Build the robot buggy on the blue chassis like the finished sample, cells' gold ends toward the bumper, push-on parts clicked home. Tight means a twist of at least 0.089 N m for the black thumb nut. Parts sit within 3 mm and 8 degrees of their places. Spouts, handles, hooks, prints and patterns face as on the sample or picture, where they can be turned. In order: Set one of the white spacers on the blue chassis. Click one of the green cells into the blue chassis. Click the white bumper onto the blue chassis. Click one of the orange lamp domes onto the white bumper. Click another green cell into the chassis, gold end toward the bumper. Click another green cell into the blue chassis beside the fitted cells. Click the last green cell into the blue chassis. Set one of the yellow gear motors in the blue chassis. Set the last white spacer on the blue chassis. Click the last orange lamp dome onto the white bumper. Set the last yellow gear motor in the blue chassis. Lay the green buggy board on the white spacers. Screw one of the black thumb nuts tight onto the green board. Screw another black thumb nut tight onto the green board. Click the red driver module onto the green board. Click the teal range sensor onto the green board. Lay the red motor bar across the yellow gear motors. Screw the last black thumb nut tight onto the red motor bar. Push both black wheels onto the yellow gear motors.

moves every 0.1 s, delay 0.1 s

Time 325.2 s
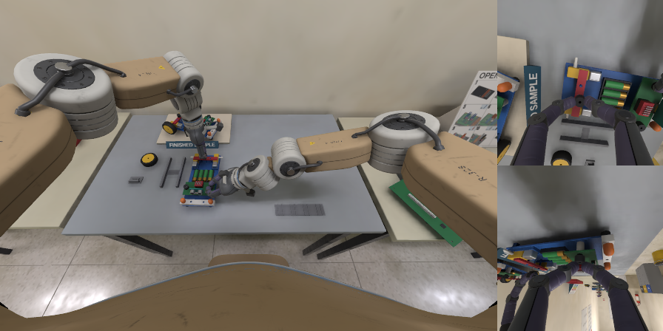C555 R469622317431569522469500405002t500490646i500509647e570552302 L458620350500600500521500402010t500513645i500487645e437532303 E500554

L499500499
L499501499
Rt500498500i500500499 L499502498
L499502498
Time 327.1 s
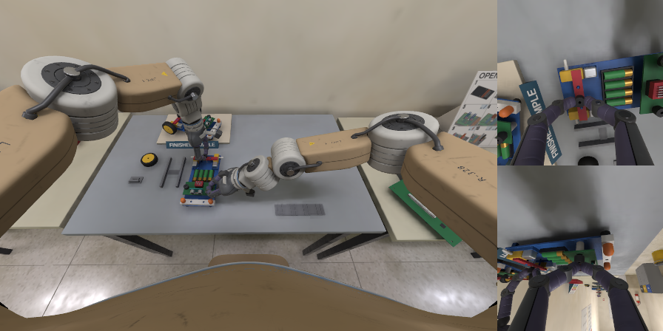C555 R469622317431569522469500405000t500492645i500508645e570553302 L457623351501600500468500405010t500513645i500486645e438532303 E500554

Rt500508497i500487494 L500500498500557500500e503499499
Rt500510496i500484493 L500499498500556500500e504503499
Rt500510495i500483492 L500499498500555500500e504504499
Ri500484492 L500500498500555500500
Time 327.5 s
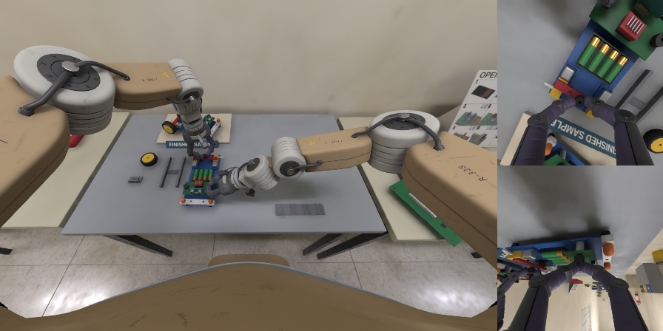C555 R469622317431569522469500405000t500492645i500508645e570552302 L457622351501600499412500452010t500513645i500487645e438530303 E500554

Rt500508496i500486493 L500500498500555500500e505503499
Ri500487494 L500500498500556500500e506505501
Rt500507497i500488495 L501500498500556500500e505504499
L501500498500556500500e505504499
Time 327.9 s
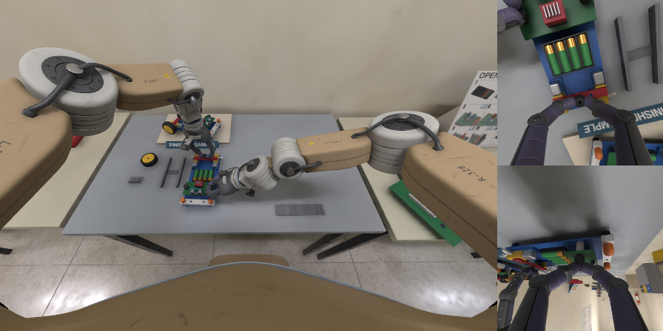C555 R469622317431569522469500405000t500492645i500508645e570553302 L457622351501600499405501533010t500513645i500487645e439531303 E500554

L501500498500555500500e505504499
L501500498500556500500e505504499
Rt500506497i500489495 L501500498500555500500e504503499
L501499497500556500500e503501500
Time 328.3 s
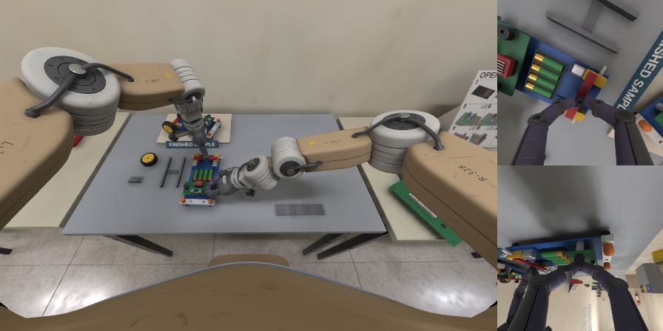C555 R469622317431569522469500405000t500492645i500508645e570552302 L458622351500600499461501592010t500513645i500487645e440531303 E500554

Ri500490495 L501499497500555500500e503501500
L500500497500556500500e502503500
Rt500507497i500488495 L500500497500556500500e501503499
Rt500509496i500486493 L500500497500555500500e501502500
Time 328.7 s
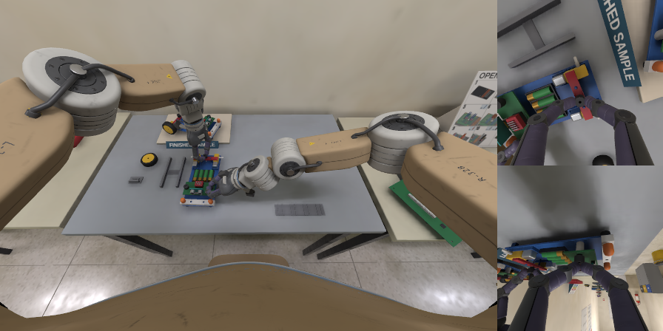C555 R469622317431569522469500405000t500492645i500508645e570553302 L458622351499600499543501590010t500514645i500487645e439531303 E500554

Rt500510495i500484492 L500499497500555500500e501503501
L500499497500556500500
Rt500510496 L500500497500555500500e500501499
L500500497500555500500
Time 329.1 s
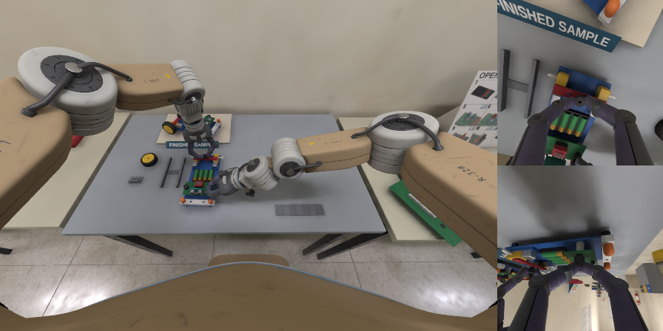C555 R469622317431569522469500405000t500492644i500508645e570553302 L458622351499600500596501527010t500514645i500487645e439530303 E500554

L500500497500555500500
L500499497499542500500t500493497i500511496
Rt500508496i500486493 L500499497499520500500t500501500i500501500
Ri500487494 Lt500502500i500498500
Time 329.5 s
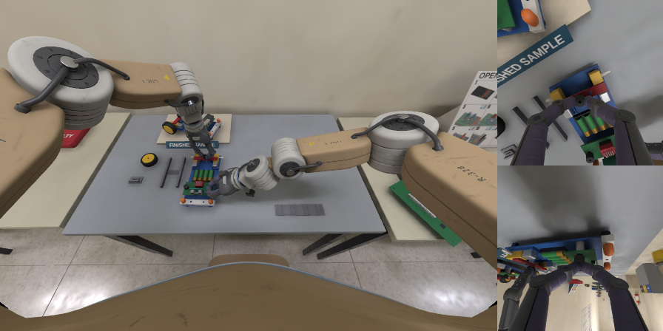C555 R469622317431569522469500405000t500492645i500508645e570553302 L458623350500600500587500451011t500514645i500486646e439527303 E500554

Rt500507497i500488495 Lt500504500i500497500
Lt500504500
Li500498500
Rt500506497i500489495
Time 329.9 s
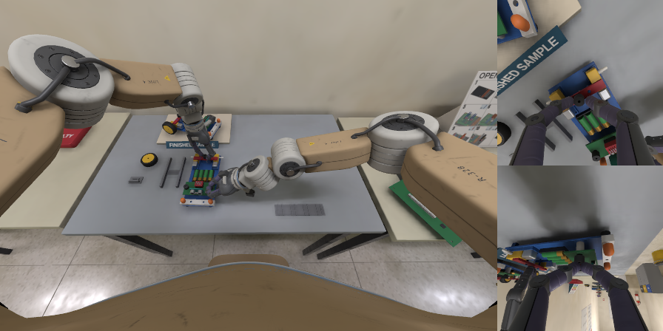C555 R469622317431569522469500405000t500492645i500508645e570553302 L458623350500600500586500449018t500517645i500483646e438527303 E500554

hold
Rt500505498i500490496 Lt500501500
Li500499500
Rt500506497i500489495 L500495499500496500500t500502501
L500492499500490500500i500498501
L501490498500476500500
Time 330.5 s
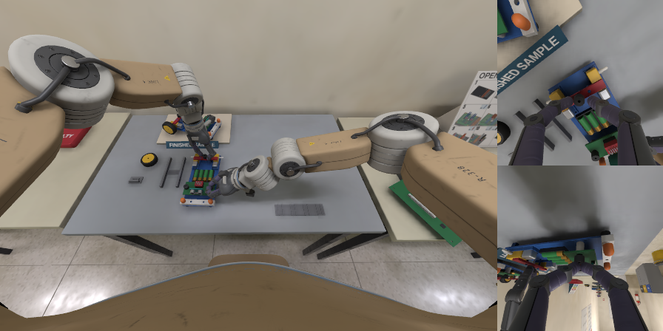C555 R469622317431569522469500405000t500492645i500508645e570553302 L458622350500600500587500452022t500520645i500481646e438527303 E500554

L500491498500458500500
Rt500507497i500488494 L500494499500446500500
Rt500508497i500487494 L500497499500444500500
Rt500508496 L500498498500444500500
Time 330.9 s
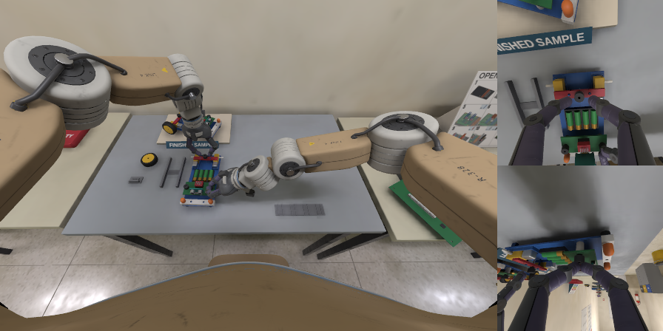C555 R469622317431569522469500405000t500492645i500508645e570553302 L458619351500600500600500507024t500521646i500480647e438528303 E500554

Ri500486493 L499498498500443500500
Ri500487494 L499499498500442500500
L499499497500443500500e503505501
Rt500509496i500486493 L499499497500443501500e503500500
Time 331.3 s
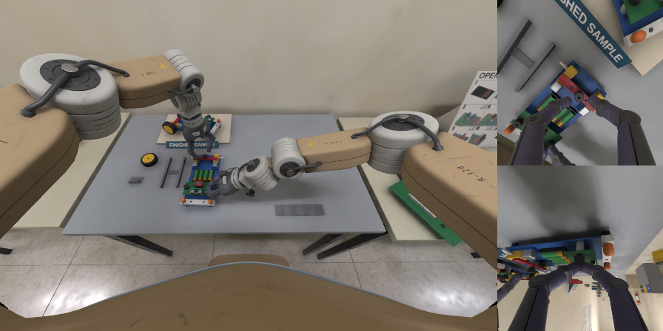C555 R469622317431569522469500405000t500492645i500508645e570553302 L458619351501600500560500580024t500521646i500480647e439533303 E500554

Ri500485493 L499498498500443501500
L499498498500442500500e504502499
L499499497500443500500e501498500
L499499497500443500500
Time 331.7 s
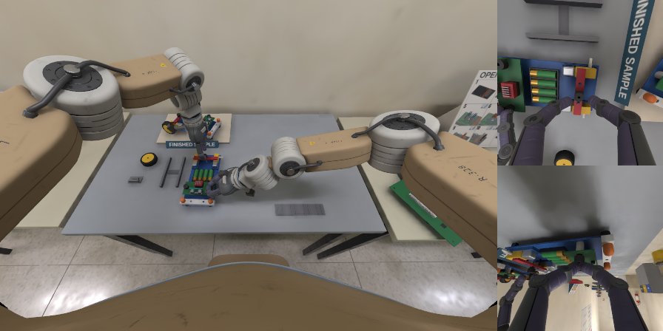C555 R469622317431569522469500405000t500492645i500508645e570552302 L458619351500600499476501597024t500521646i500480647e440533303 E500554

L500499497500443500500e502502500
L499499496500442500500
L499498496500442500500e500500500
L499499497500443500500e503500500
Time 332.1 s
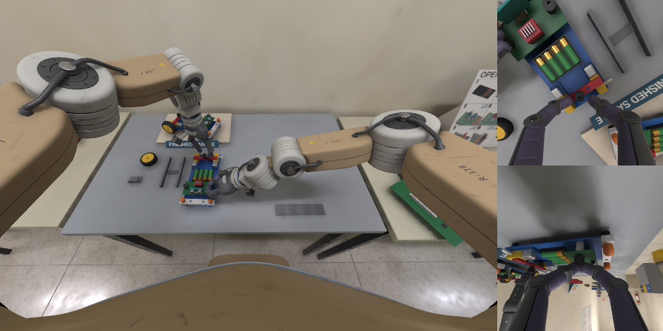C555 R469621316431569522469500405000t500492645i500508645e570552302 L458618351500600500410500544024t500521646i500480647e439532303 E500554

L500498497500442500500e502499499
L500499496500442500500
L499498497500442500500e502502500
L500499497500442500500e502500500
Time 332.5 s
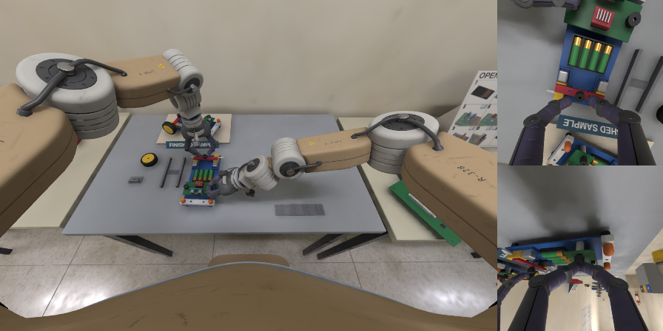C555 R469622317431569522469500405000t500492645i500508645e570553302 L458619350500600500414500450024t500521646i500480647e438533303 E500554

L500498498500443500500e503499500
L500499497500442500500
Ri500486493 L500499497500442500500e503503500
L500499498500442500500
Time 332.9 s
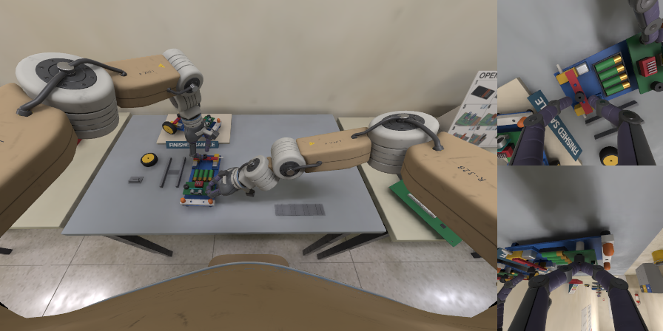C555 R469622317431569522469500405000t500492645i500508645e570553302 L458619350500600499472500404024t500521646i500480647e438533303 E500554

L501498498501442500500
L501499497500455500500
L499499497500478500500
hold
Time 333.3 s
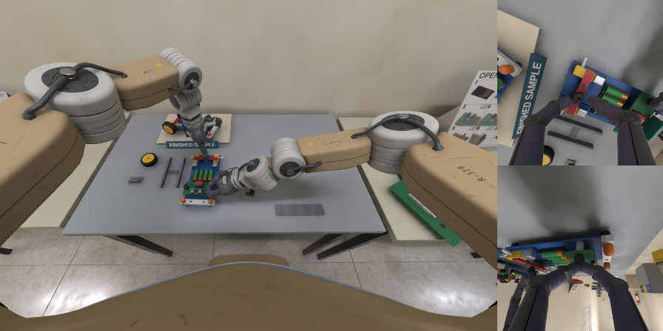C555 R469622317431569522469500405000t500492645i500508645e570553302 L458619350501600500549499413024t500521646i500480647e440535303 E500554

hold
hold
L500501497500503501500
L500504497500506501500
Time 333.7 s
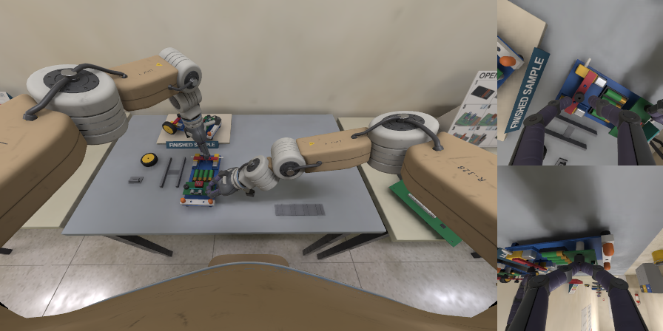C555 R469622317431569522469500405000t500492645i500508645e570553302 L458619350500600500553500415024t500521646i500480647e439535303 E500554

L501506497501507500500
L500505497501507500500t500495500i500506500
L499502497500505500500
L500500497500503500500t500494500i500506500
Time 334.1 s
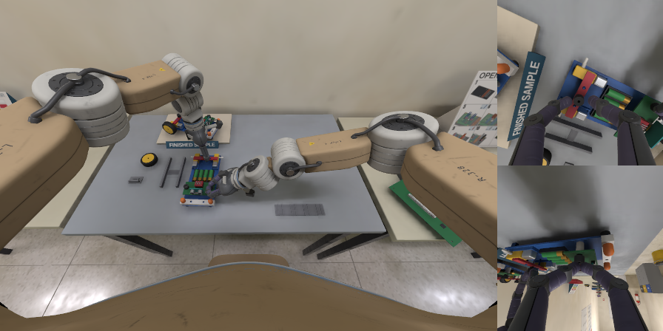C555 R469622317431569522469500405000t500492645i500508645e570553302 L458622350500600500544500410020t500518646i500482647e440537302 E500554

L500499497500503500500t500495500i500501500
L500499497500503500500t500495500
L500499497500503500500t500499500i500504499
L500499497500507500500t500494497i500513495
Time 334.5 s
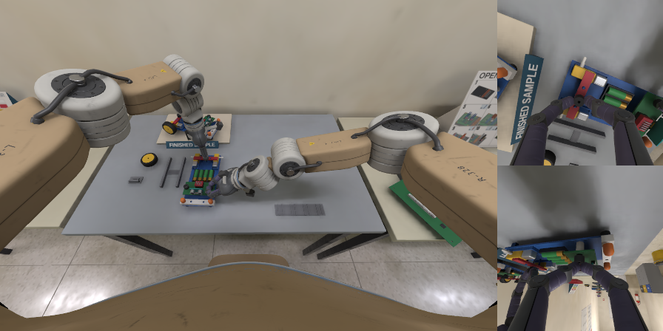C555 R469622317431569522469500405000t500492645i500508645e570553302 L458622350500600500541500409014t500514647i500483647e440537302 E500554

L499499497500526500500t500488494i500522491
L499499497500545500500t500484492i500526487
L499499497500554500500i500525488e497492501
L499499497500555500500i500525488
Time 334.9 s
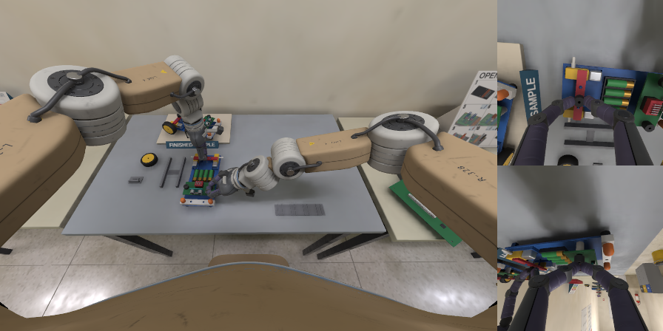C555 R469622317431569522469500405000t500492645i500508645e570553302 L458622350500600500494500400010t500512646i500486646e438534303 E500554

L499499498500556500500
L499499498499555500500
L500499498500555501500
L500498498500555501500e505500500
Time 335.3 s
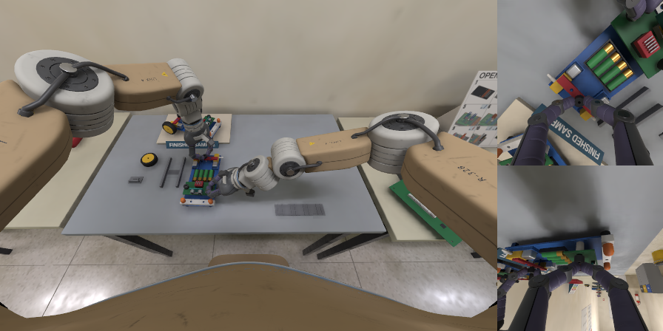C555 R469622317431569522469500405000t500492645i500508645e570553302 L458622350500600500428500431010t500512645i500486646e438531303 E500554

L500499498500555500500
L500499498500556500500e502503501
L500498498500555500500
L500499498499556500500e506504500
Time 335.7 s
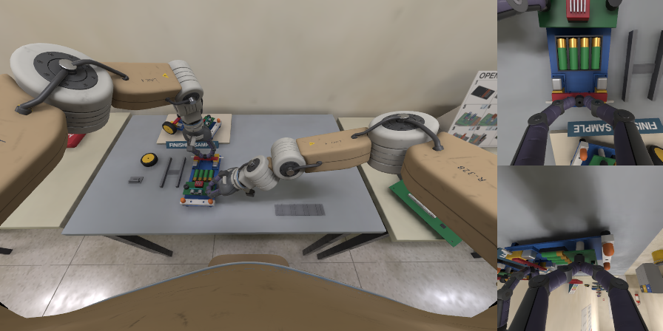C555 R469622317431569522469500405000t500492645i500508645e570553302 L458622350500600500402500518010t500513646i500486646e437530303 E500554

L500499498500556501500e506506501
L501499498500556501500e506505499
L500499498500555500500e504503501
L501498498500557500500i500523490e503501500
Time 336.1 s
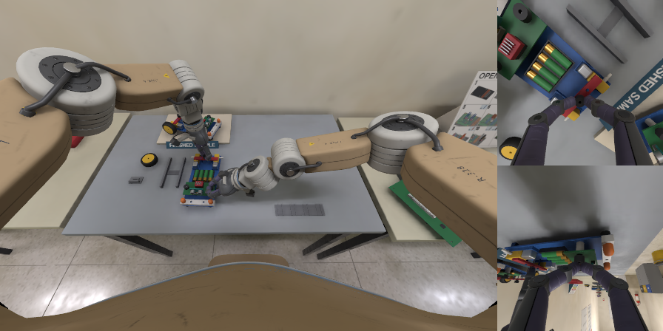C555 R469622317431569522469500405000t500492645i500508645e570553302 L458623351500600500440500580010t500513646i500487646e438531303 E500554

L501499498500556500500e504502500
L501498498500555500500e504503500
L501498497500556500500
L501499497500555501500e504502499
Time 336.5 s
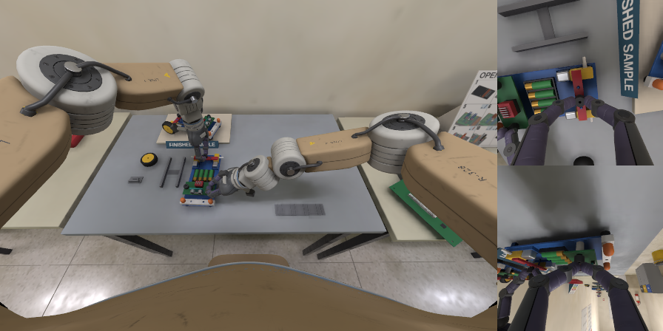C555 R469622317431569522469500405000t500492645i500508645e570552302 L458622351500600500521500598010t500513646i500486647e439530303 E500554

Re498499500 L501499497500555500500e503505500
L500498497500556500500e502504501
L500499497500555500500
L500499496500555500500e501501501
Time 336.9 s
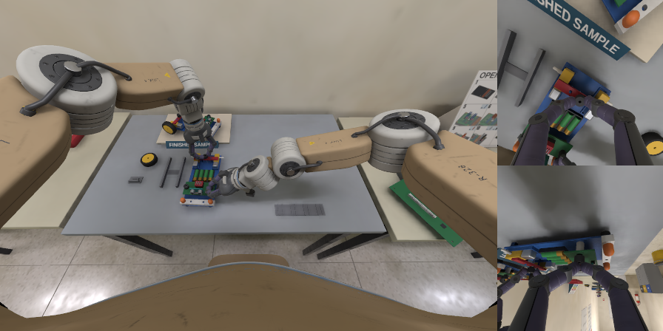C555 R469622316431569522469500405000t500492644i500508645e570552302 L458622351500600500592500540010t500513646i500487647e439530302 E500554

L500498496500556500500e500500499
L500499497500551500500t500487494i500518492
L500498497500533500500t500496499i500506498
L499498496500512500500t500501500i500499500
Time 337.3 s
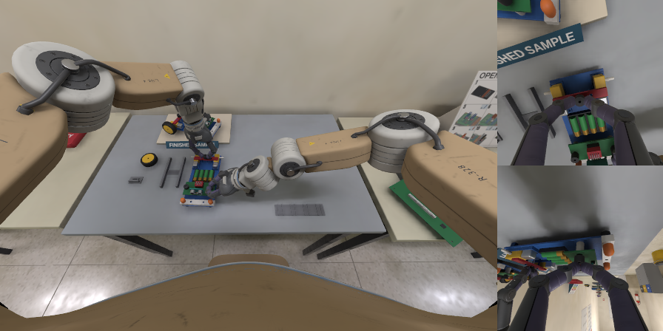C555 R469622316431569522469500405000t500492644i500508645e570552302 L458622350500600500595500470010t500513646i500486647e438529302 E500554

Lt500504500i500497500
Lt500505500i500496500
Lt500506500i500495499
hold
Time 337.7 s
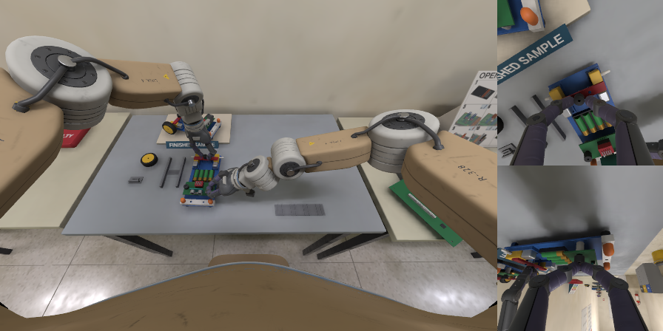C555 R469622316431569522469500405000t500492645i500508645e570552302 L458622350500600500592500460017t500517646i500483647e438528303 E500554

Li500498500
L500498499
hold
L500498498500499500500
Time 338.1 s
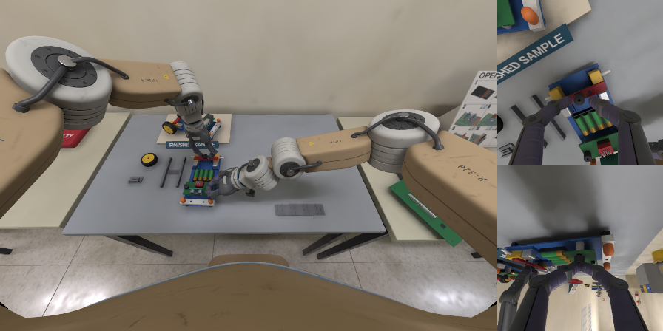C555 R469622317431569522469500405000t500492645i500508645e570552302 L458622350500600500592500460025t500521646i500479647e438528303 E500554

L500495498500493500500
L500492499500484500500
L499491499500468500500
L500492499500451500500
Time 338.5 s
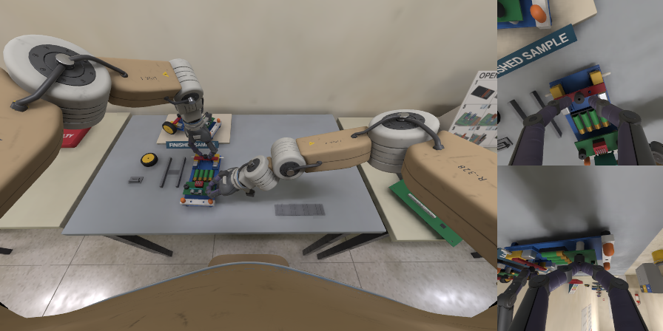C555 R469622317431569522469500405000t500492645i500508645e570552302 L458621350500600500596500471025t500521646i500479647e438527303 E500554

L500496499500445500500
L500498498500444500500
L499499498500443500500
L499499498500443500500
